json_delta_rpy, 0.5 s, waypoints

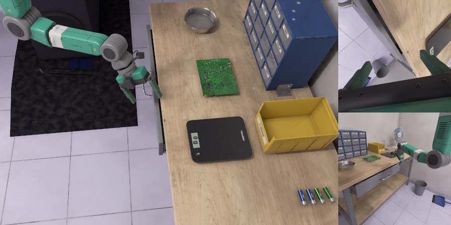R 375 -240 935, 42 -39 -82, 82 -23 53, 110. Base. Camera 362 -890 1901, 8 51 -86, 99 -11 3

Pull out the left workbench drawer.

{"arm": {"position": {"x": -53.8, "y": 173.1, "z": -68.8}, "rotation": {"roll": 8.9, "pitch": -0.8, "yaw": 21.0}}}
